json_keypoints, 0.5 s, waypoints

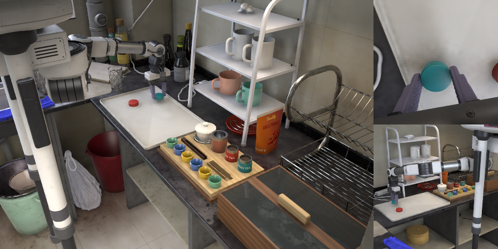R 733 378 33, 0 0 -100, -100 0 0, 46. Base. Camera 14 -985 784, 46 72 -51, 84 -54 -1
{"arm": {"points": [732.9, 378.6, 153.2, 765.9, 378.6, 33.3, 700.3, 378.3, 33.1]}, "base": [0.0, 0.0, 0.000]}

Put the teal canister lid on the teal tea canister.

{"arm": {"points": [730.5, 326.9, 242.8, 758.5, 325.0, 122.9, 702.8, 324.7, 122.8]}, "base": [-0.2, -0.1, 0.000]}
